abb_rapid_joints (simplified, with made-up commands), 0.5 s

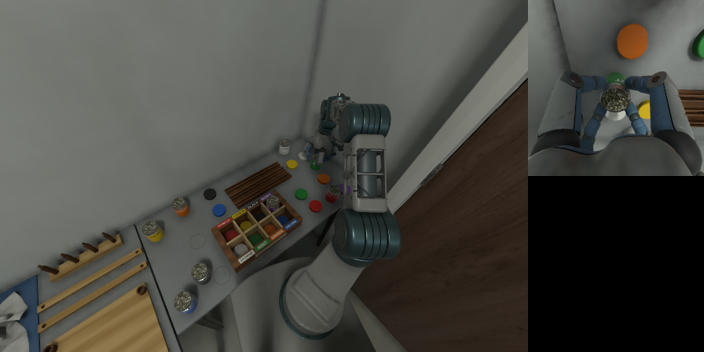R joints 64 -44 48 74 0 57 -84, 584 -315 63, 0 0 -100, 44 90 0, 49, tips 0 -35 158, 34 0 158, 0 33 158, -34 0 158. Torso joints 539. Base. Camera 13 139 756, 61 -20 -77, -31 -95 0
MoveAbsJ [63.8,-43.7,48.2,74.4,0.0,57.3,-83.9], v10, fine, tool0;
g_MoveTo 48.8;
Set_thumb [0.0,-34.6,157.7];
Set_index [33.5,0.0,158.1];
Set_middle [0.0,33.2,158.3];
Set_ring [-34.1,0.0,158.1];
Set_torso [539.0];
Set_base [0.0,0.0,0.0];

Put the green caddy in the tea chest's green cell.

MoveAbsJ [67.1,-49.1,43.2,77.7,0.0,59.0,-81.8], v60, fine, tool0;
g_MoveTo 30.8;
Set_thumb [0.0,-17.1,151.3];
Set_index [8.0,0.0,146.8];
Set_middle [0.0,6.4,145.9];
Set_ring [-8.6,0.0,146.8];
Set_base [0.1,0.0,0.0];
